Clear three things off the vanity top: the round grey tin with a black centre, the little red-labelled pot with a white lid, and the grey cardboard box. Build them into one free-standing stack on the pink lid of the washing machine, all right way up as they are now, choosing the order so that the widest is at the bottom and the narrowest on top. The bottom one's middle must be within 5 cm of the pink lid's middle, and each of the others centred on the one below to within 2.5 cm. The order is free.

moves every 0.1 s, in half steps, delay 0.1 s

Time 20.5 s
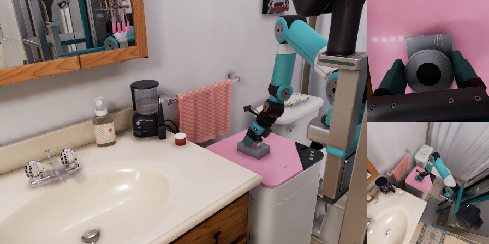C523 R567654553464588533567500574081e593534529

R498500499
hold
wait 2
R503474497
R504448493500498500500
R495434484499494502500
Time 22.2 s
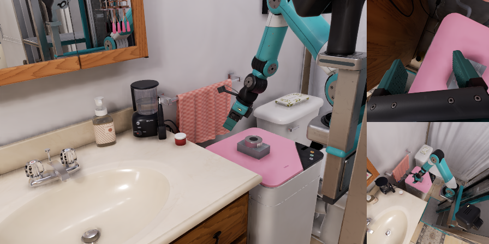C523 R538623533452587513526500596072e580507508

R424468456500464500500
R423470454499464502500
R419472452499464502500
R413472451499466502500
R410474447499466502500
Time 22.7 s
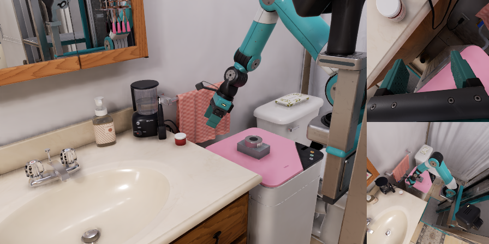C523 R517615520450586496493500600072e571504499

R416484449499472502500
R419492452500478500500
R435508462500486500500
R459520478499492502500
R482518490
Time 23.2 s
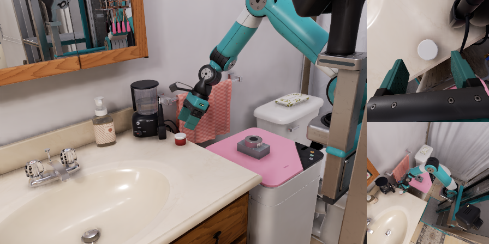C523 R495612508452586485470500595072e560507492

R495506496
hold
hold
R494516500
R485534499
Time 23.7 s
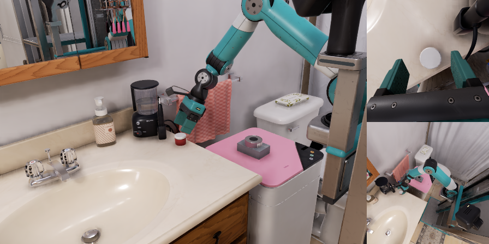C523 R493614506451586484469500595072e558510492

R482544498
R485544495
R489538496
R492526498
R496514499502500501500
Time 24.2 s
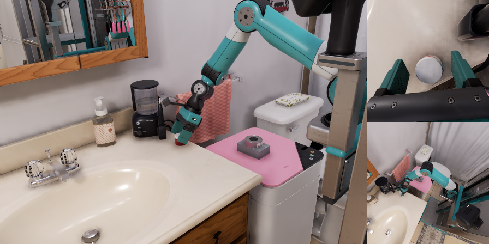C523 R489624505451586483468501595072e552518494

hold
hold
hold
R500498500500500500467
hold
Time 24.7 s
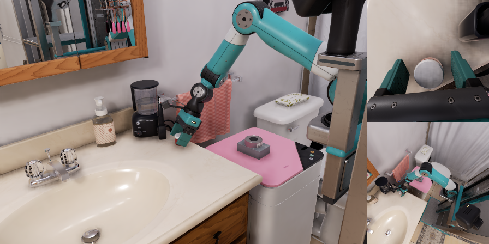C523 R489626505451586484468500595072e551519495

hold
hold
hold
hold
R500500500500500500495
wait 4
R500482500
R500462500
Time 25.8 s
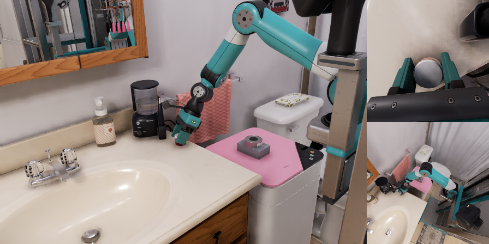C523 R489626505451586484468500595043e551519494

R505450504
R512450508
R527462515500504500500
R534476519500508500500
R525490514
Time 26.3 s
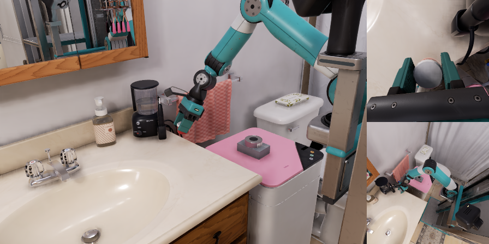C523 R493614508451586485470499596043e557511493

hold
hold
hold
R526498517501506498500
R556498533499514497500
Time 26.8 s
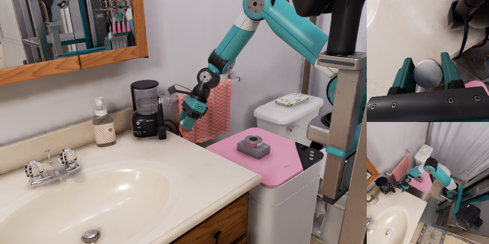C523 R495614509451586486472500596043e559509493

R581500549500522500500
R590508554500526500500
R595514558500530500500
R595518558500532500500
R595522556500534500500
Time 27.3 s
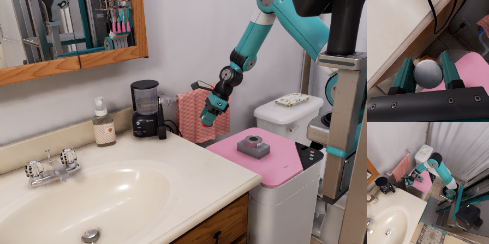C523 R518615523449586497495500600043e570505500

R593526556500534500500
R591530555501534498500
R590534554501534498500
R591538555500532500500
R591542555500530500500
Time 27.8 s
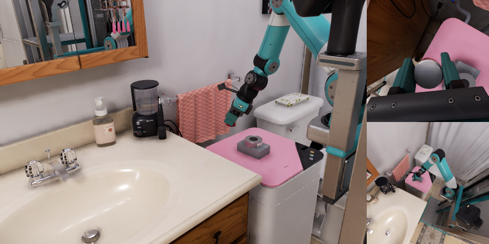C523 R543623538451586513526500597043e583507510

R586546551500526500500
R581552548500524500500
R569556541501518498500
R553556532501510498500
R532556519
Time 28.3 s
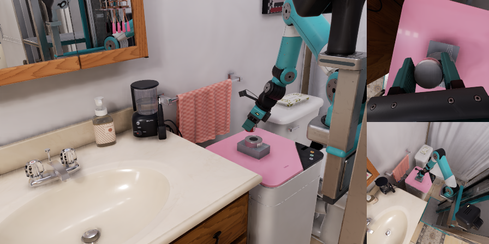C523 R564637550455586523545500589043e597518522

R515548507
R506536502
R502526501
R500514500
hold
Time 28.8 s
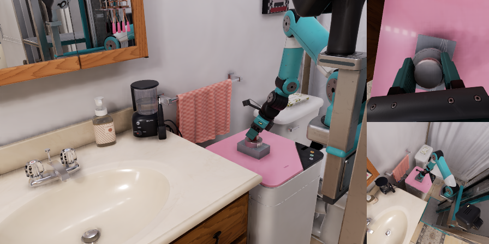C523 R567647552455586524546500589043e600529528

R500500500
hold
R500500500500500500531
hold
hold
hold
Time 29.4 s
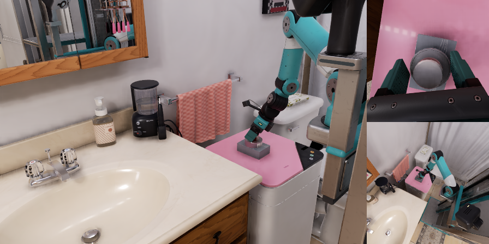C523 R567647552455586524546500589074e599529528

hold
hold
R505472497500500500520
R511444493
R520418490
R525408487
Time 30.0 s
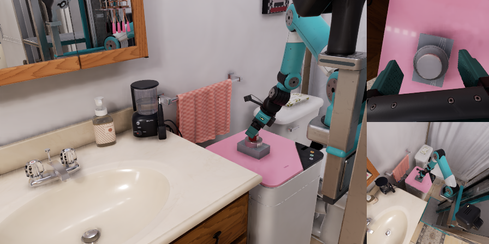C523 R569639551455586524546500589094e601524526

R533404481
R538414479
R538428481
R528448484
R516474490
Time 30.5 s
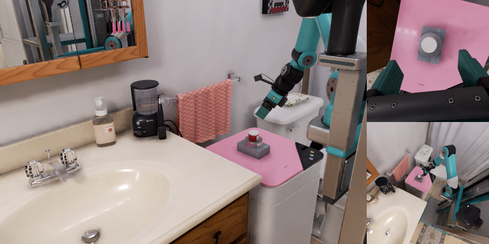C523 R578617547455586524546500589094e609503512

R505490497
hold
hold
hold
hold
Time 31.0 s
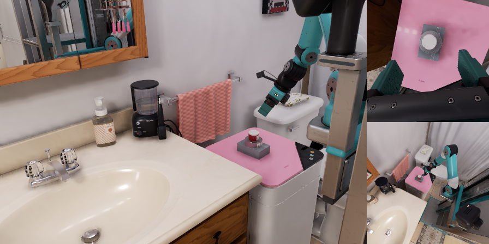C523 R579615546455586524546500589094e611500509

hold
hold
hold
hold
hold
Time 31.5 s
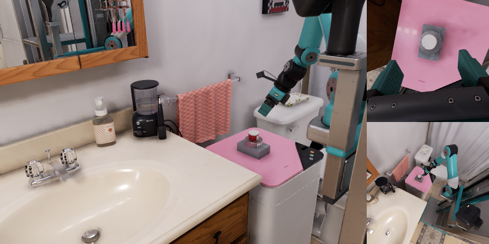C523 R579615546455586524546500589094e610500509

done
